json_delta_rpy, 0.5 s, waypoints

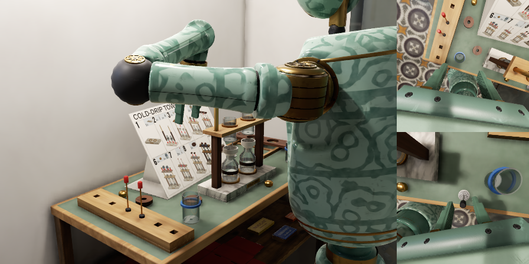R 312 -389 90, 17 5 -98, 26 -97 0, 40. L 419 136 306, 17 0 -99, 1 -100 0, 65. Base. Camera -215 984 564, 55 -79 -27, -82 -57 -2

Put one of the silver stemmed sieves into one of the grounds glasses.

{"right": {"position": {"x": 0.4, "y": -0.2, "z": 0.0}, "rotation": {"roll": -0.1, "pitch": -0.3, "yaw": 0.0}, "grip": 0.00}, "left": {"position": {"x": 0.2, "y": 0.1, "z": -0.1}}, "base": {"forward": -0.1, "left": -0.2, "turn_left": 0.0}}
